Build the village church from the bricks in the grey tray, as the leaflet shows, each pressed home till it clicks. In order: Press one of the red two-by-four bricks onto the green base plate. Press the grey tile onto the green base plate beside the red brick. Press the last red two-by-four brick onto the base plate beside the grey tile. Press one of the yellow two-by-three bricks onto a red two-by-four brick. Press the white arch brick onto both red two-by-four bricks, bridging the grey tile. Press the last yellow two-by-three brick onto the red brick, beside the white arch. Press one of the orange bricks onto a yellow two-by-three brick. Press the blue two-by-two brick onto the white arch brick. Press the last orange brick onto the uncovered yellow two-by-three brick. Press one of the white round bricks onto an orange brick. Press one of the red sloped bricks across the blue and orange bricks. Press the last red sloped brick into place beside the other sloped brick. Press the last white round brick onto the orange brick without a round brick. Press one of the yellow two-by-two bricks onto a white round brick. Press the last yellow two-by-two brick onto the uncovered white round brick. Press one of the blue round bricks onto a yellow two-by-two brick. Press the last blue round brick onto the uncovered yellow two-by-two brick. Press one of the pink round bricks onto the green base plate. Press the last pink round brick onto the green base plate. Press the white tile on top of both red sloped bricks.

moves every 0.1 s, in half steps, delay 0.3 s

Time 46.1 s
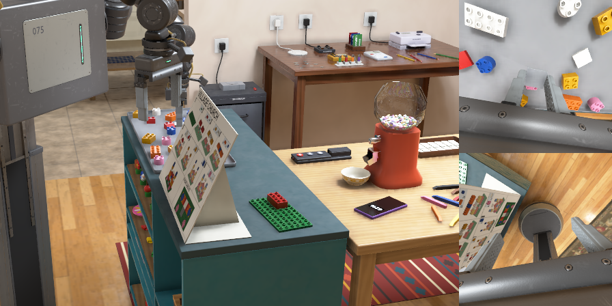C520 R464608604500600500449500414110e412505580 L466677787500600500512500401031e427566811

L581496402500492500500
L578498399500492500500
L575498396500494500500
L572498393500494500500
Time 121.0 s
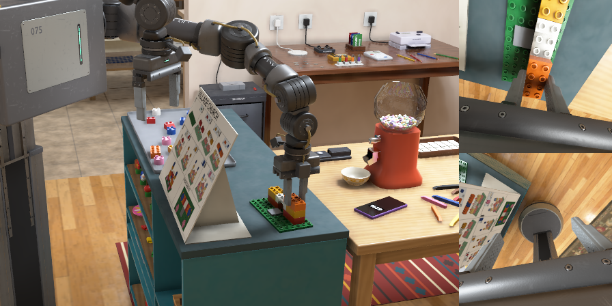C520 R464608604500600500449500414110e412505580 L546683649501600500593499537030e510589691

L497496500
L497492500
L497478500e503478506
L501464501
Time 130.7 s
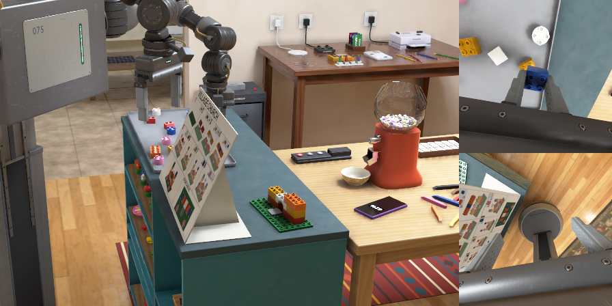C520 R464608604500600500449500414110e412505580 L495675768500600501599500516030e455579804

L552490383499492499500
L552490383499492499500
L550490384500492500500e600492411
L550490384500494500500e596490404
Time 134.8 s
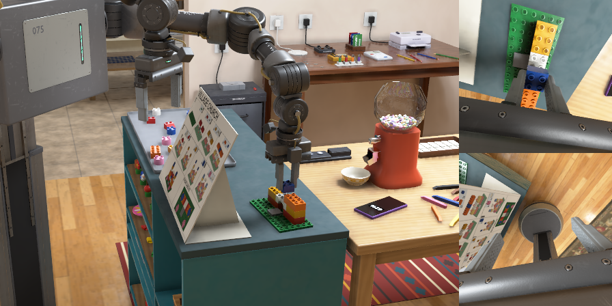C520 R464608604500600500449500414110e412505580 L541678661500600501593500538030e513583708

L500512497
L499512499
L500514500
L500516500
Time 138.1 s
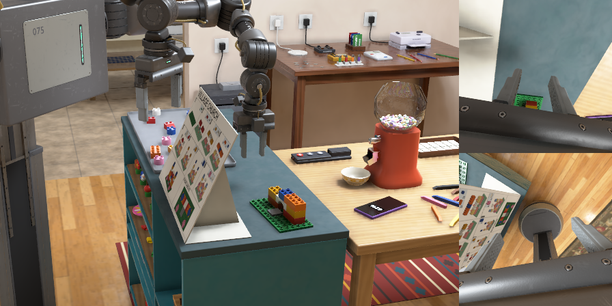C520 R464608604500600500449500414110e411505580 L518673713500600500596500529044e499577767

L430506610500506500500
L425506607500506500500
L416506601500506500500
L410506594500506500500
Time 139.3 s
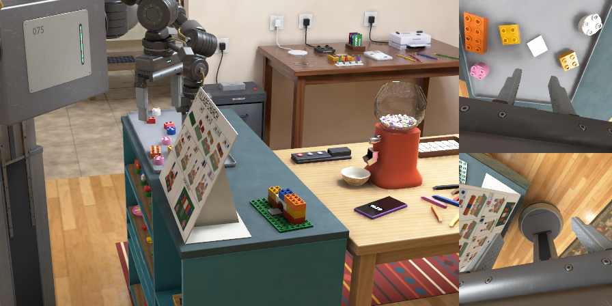C520 R464608604500600500449500414110e412505580 L469677762500600500598500517044e441579809

L432520501e436514502
L449520501499502501500
L469522502
L482520501
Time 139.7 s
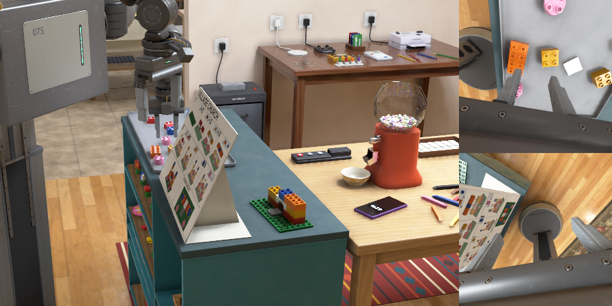C520 R464608604500600500449500414110e412505580 L450680763501600500599499515044e425580811

L492514500
hold
hold
hold
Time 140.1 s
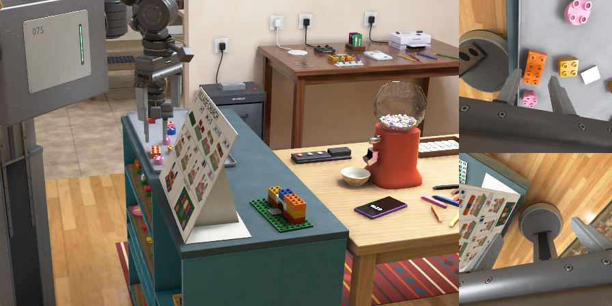C520 R464608604500600500449500414110e412505580 L444684763500600500599500514044e420583811

L500516500
L501530499500502500500
L501538499
L501534499e490538493
L500522500e486530494
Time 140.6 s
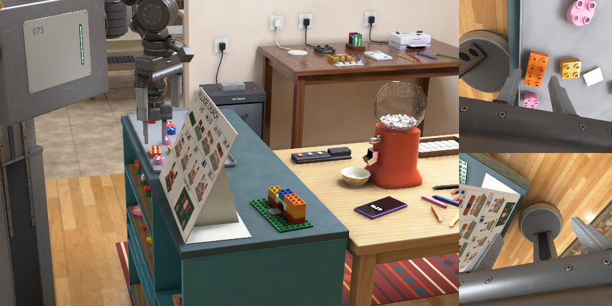C520 R464608604500600500449500414110e412505580 L444686763500600500599500514044e420585811

hold
hold
L500500500500500500460
L500500500500500500460
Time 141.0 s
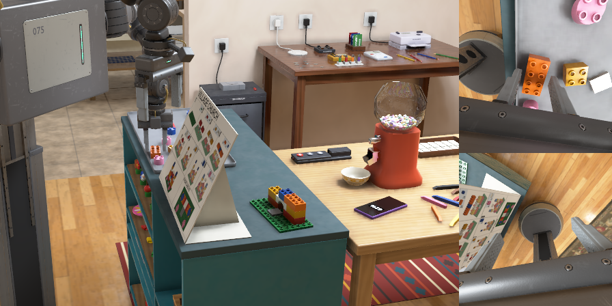C520 R465608604500600500449500414110e412505580 L444691763500600500599500513044e418590811

L500500500500500500460
L500500500500500500469
hold
hold
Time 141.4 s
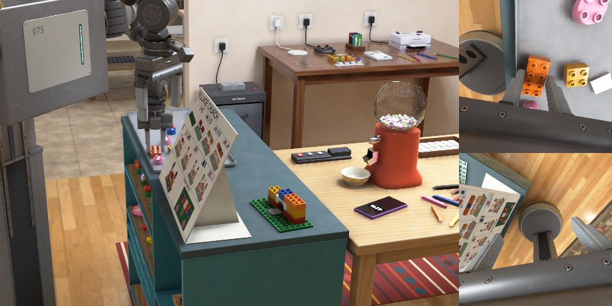C520 R464608604500600500449500414110e412505580 L444691763500600500599500513031e418590811

L499480499
L501460499
L506450497
L517452495500498500500
L540460490e559470499
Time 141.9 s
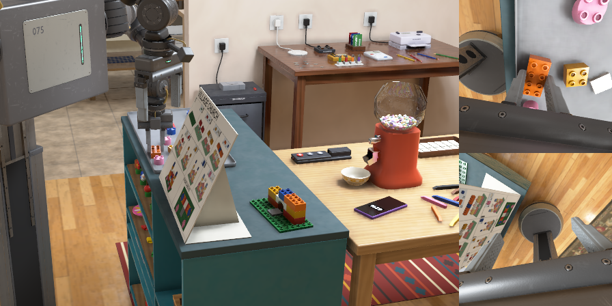C520 R464608604500600500449500414110e412505580 L444690763500600500599500513030e419587811

L564464486500496500500e585478494
Re500500497 L591470480503496500500e609488488
L608474475501494501500e619494481
L621476471500494500500e618494471
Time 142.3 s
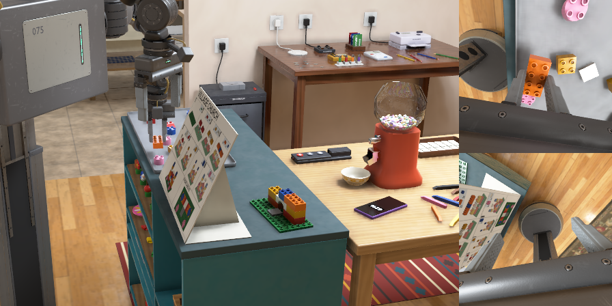C520 R464608604500600500449500414110e411505580 L449681762500600500599500514030e428581811

L621484468500494500500e611498469
L620482461501494499500e610500462
L617482453501494499500
L611484442501494499500
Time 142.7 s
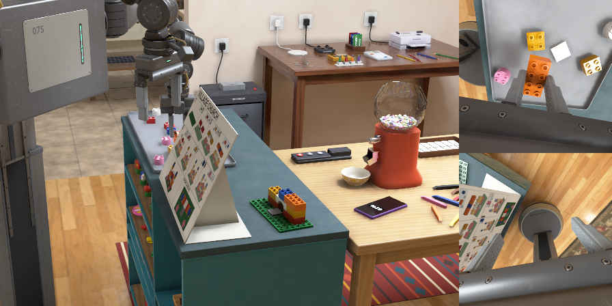C520 R465608604500600500449500414110e412505580 L469676757499600500598501518030e450580807

L604486429500494500500
L597486419500492500500
L590486409500492500500
L582486403499492499500
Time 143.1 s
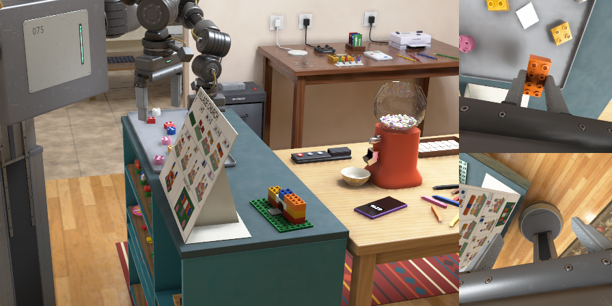C520 R464608604500600500449500414110e412505580 L490673748500600500598500522030e471579796

Re500500500 L577486398499494499500e593484407
L570486396500494500500
L565486392501494499500
L559488387501494499500
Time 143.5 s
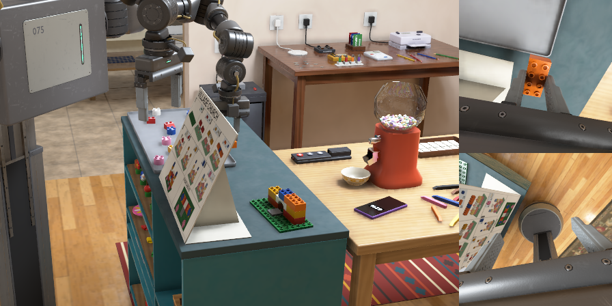C520 R464608604500600500449500414110e412505580 L507671731500600500596500527030e490577780

L556490384499494499500
L554490386499494499500
L553490387499494499500e546490388
L550490393500494500500
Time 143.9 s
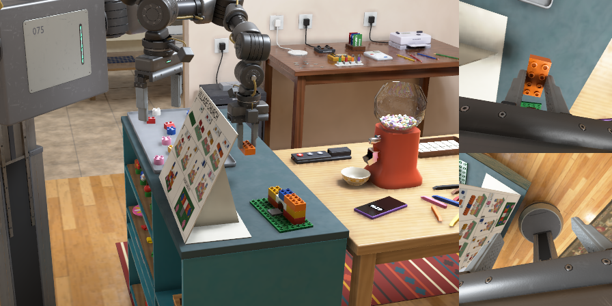C520 R464608604500600500449500414110e412505580 L519668711500600501595500530030e504575760

L547492401500494500500
L539498413
L533502427499496499500
L529504440
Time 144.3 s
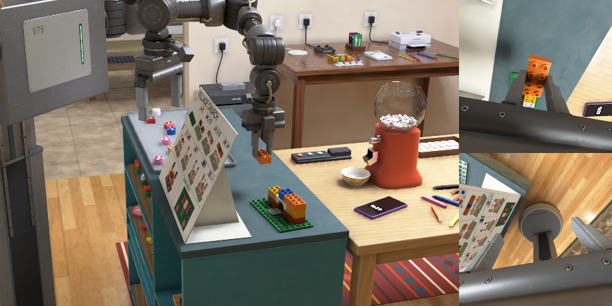C520 R464608604500600500449500414110e412505580 L529667690500600500594500534030e511574740

L523508451
L515510464500498500500
L512514475
L508518485
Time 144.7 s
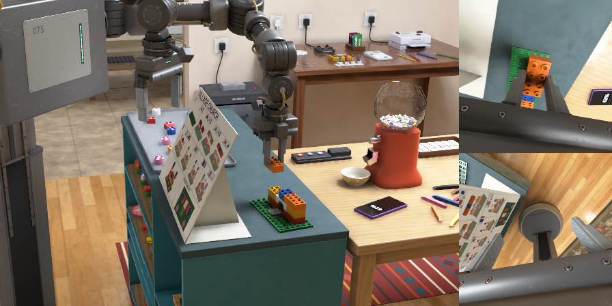C520 R464608604500600500449500414110e412505580 L535667677500600500593500536030e514575727

L504522493
L501524499
L500524500
hold
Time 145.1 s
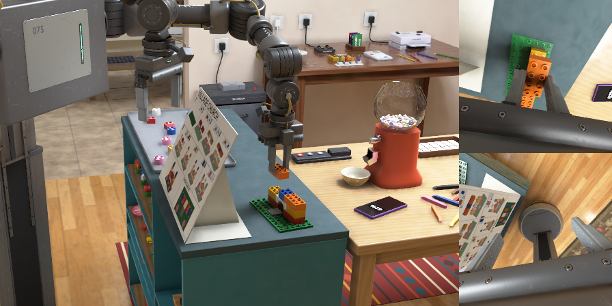C520 R464608603500600500449500414110e412505580 L537670672499600500593500537030e514577722

L499506499
hold
hold
hold
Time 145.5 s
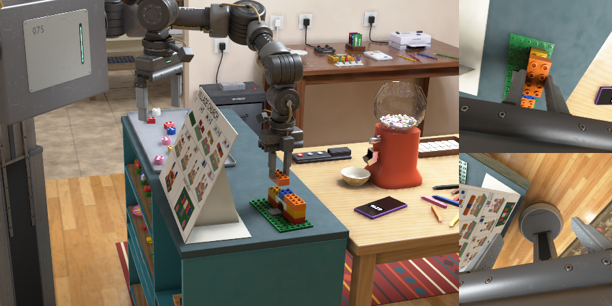C520 R464608604500600500449500414110e412505580 L537674672500600500593500537030e514579722

L501508501
L501516501
L500522500
L499522499
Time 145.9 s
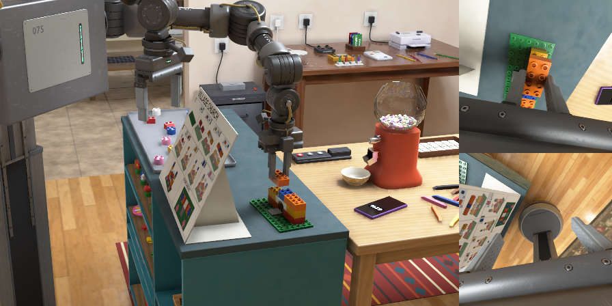C520 R464608604500600500449500414110e412505580 L537674672500600500593500537030e514579722

L499520499
L501516499
L500514500
L500514500e500500494
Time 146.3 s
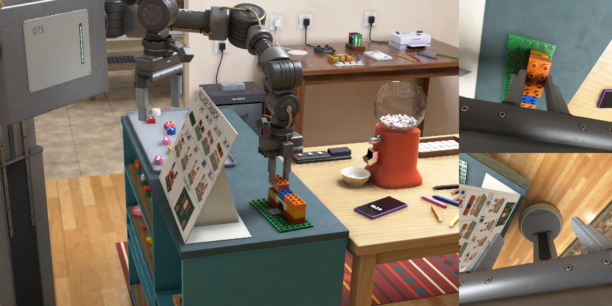C520 R464608604500600500449500414110e412505580 L537678672500600500593500537030e514582721

L499516501e502502493
L500516500
L500524500
L500530500
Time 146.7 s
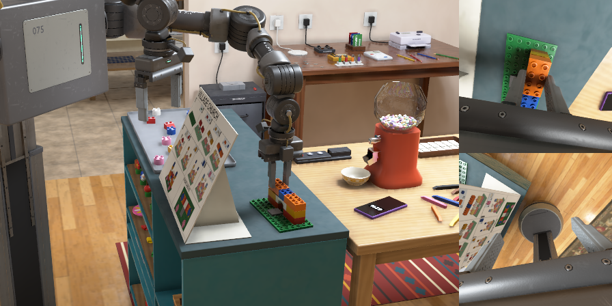C520 R464608604500600500449500414110e412505580 L537680672500600500593500537030e514582720

L500530500
hold
hold
L500512500
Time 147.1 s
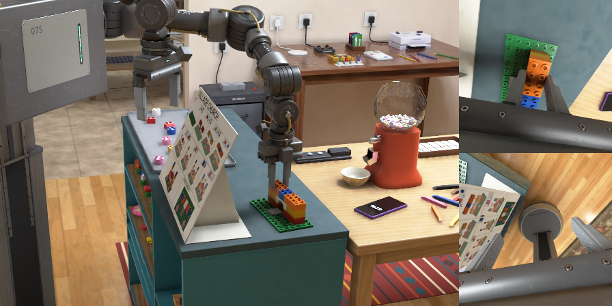C520 R464608604500600500449500414110e412505580 L537681672500600500593500537030e514583719

L500502500501498501514
L500500500
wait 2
L497494500
L499478501
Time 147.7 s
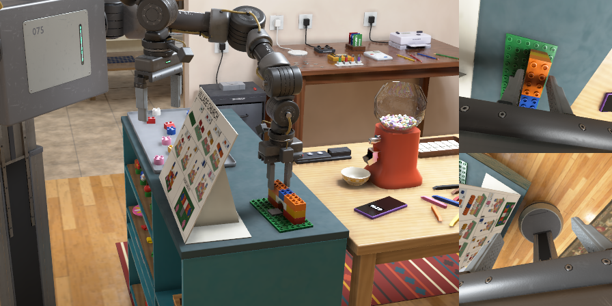C520 R465608604500600500449500414110e412505580 L537682672500600501593500538044e514583719

L500462503
L497454508
L491458520500502500500
L478468538
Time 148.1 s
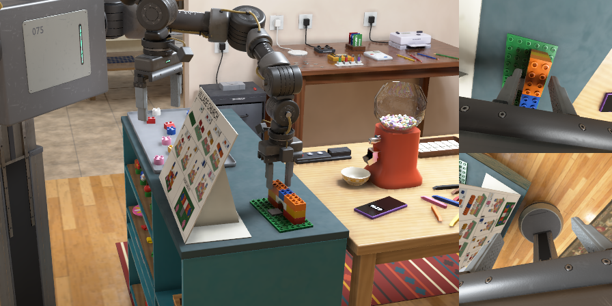C520 R464608604500600500449500414110e412505580 L537679672500600501593500538044e514581720

L467476558501504501500
L455486584503504503500
L447492602504504502500e480488598
L443498612504504502500e473492605
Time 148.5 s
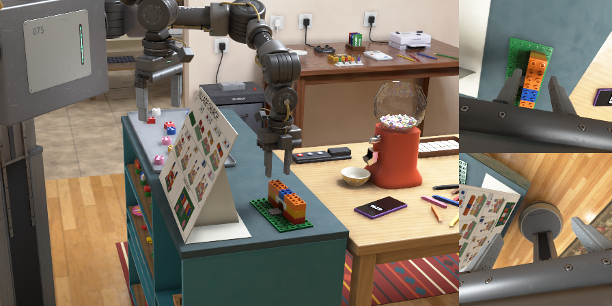C520 R464608603500600500449500414110e412505580 L534672676500600501593500537044e513577729

L440502614504504502500e469496607
L440504614504504502500e462498605
L440504614504506502500
L439504613504506502500
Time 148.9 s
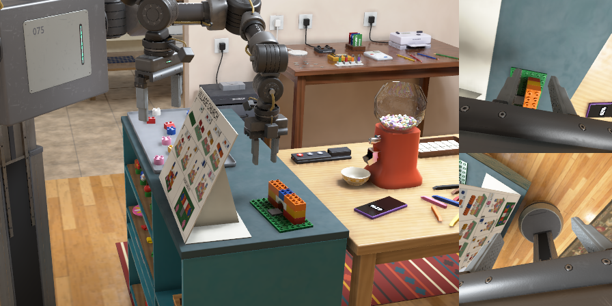C520 R465608604500600500449500414110e412505580 L525671695499600503594500535044e509576748

L439506613504504504500
L440506614506504503500
L441506616506504503500
L440504614504506502500
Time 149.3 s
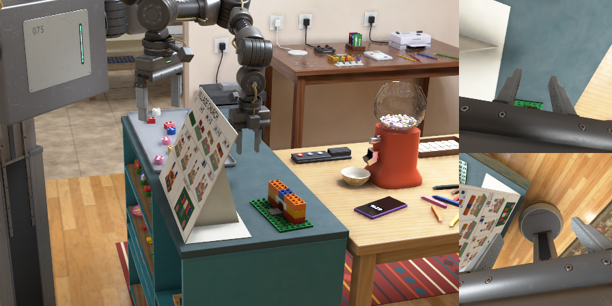C520 R464608604500600500449500414110e412505580 L514671716499600505595499531044e500576767

L439504616504504502500
L439504613504504502500
L440506614504504502500
L439506613504506502500
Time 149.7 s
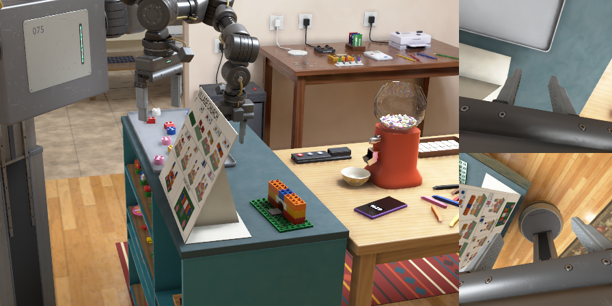C520 R465608604500600500449500414110e412505580 L503672738498600508596500528044e485578785

L440506614504506502500
L439506613504504502500
L440504614504504502500e392476549
L441504613506504500500e396468538
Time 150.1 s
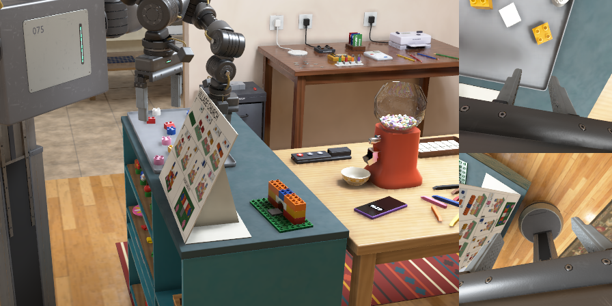C520 R464608604500600500449500414110e412505580 L492674759497599510597500525044e465579800

L441502616506504500500
L441504613506504500500
L440504614504504502500
L439506616504506502500e401484514
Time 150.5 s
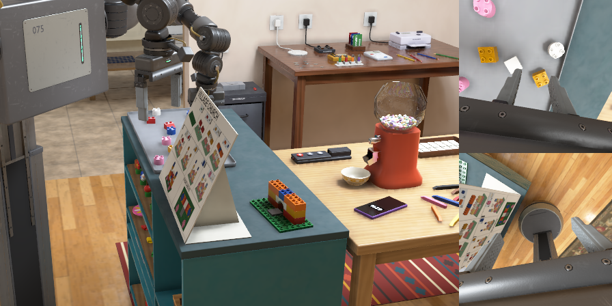C520 R464608604500600500449500414110e412505580 L481675780497599513597500523044e444574808

L440504614503506500500
L441504613504506499500
L440504614506504500500
L440504614506504500500e435492498
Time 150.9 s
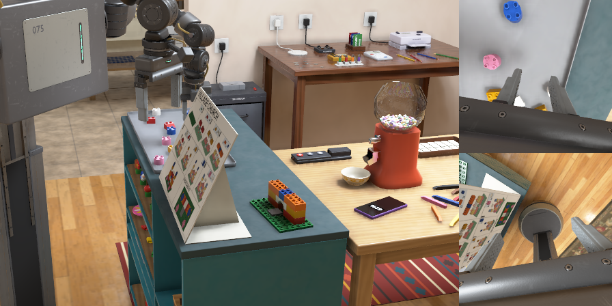C520 R464608604500600500449500414110e412505580 L470676802496599516598501519044e426571811

L441504613506504500500e442496497
L440504614506504500500e446498496
L440504614506506500500
L439504613
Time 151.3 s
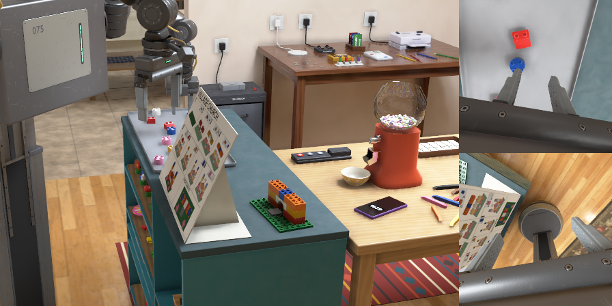C520 R464608604500600500449500414110e412505580 L459677823497598519599500517044e413569811

L443504612503504500500e479508498
L443506609506504500500e483520500
L446510603506506500500e493530501
L451514591
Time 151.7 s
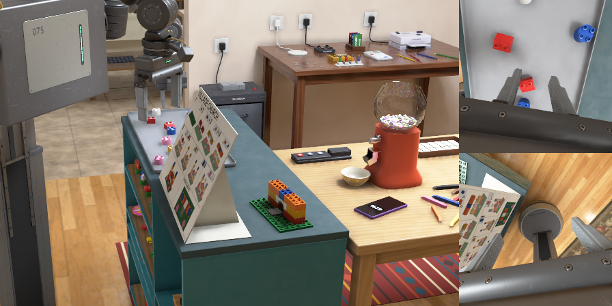C520 R464608604500600500449500414110e412505580 L448677844497598521599500514044e408569811

L460514577503502500500
L473516556503502500500
L480518540503502500500
L486518526
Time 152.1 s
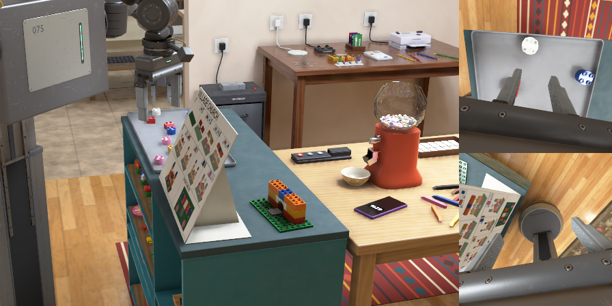C520 R464608604500600500449500414110e412505580 L439680863498597523599500511044e407574811

L491518517
L497512506
hold
hold
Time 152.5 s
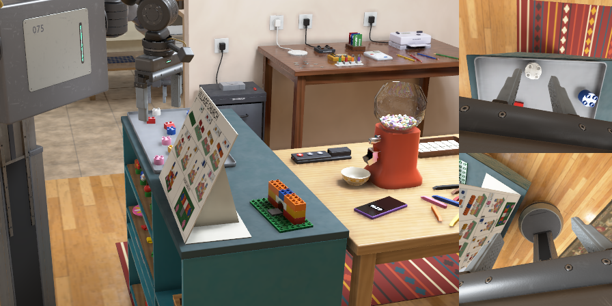C520 R464608604500600500449500414110e412505580 L435683870498597524600500510044e410579811

hold
hold
hold
hold
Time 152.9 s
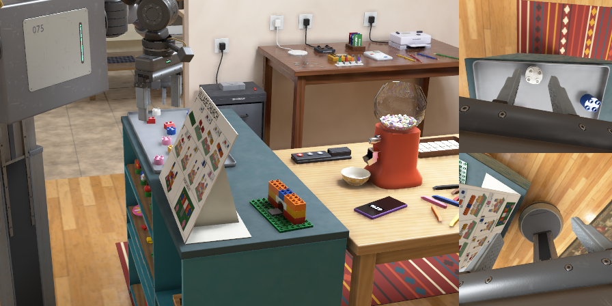C520 R464608604500600500449500414110e412505580 L435684871498597524600500510044e410579811

L497500500
hold
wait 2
L501518499
L503536497
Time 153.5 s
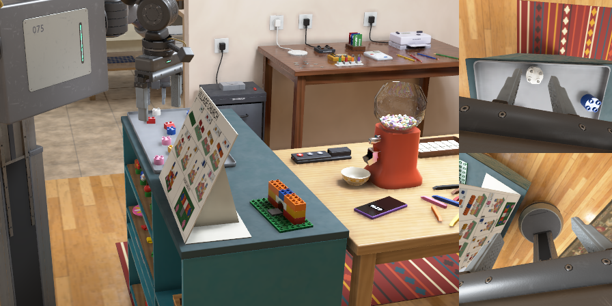C520 R464608604500600500449500414110e412505580 L434684871498597524600500510044e410579811

L503546497e506546497
L500540500e499548496
L497526500
hold
L499500499501500501500
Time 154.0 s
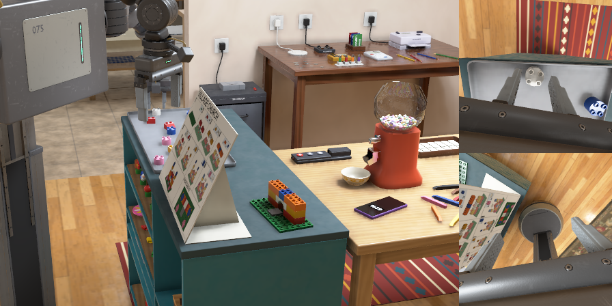C520 R464608604500600500449500414110e412505580 L435690871498597524600500510044e410586811

L501500499501500501460
L501500499500500500460
L500500500500500500460
hold
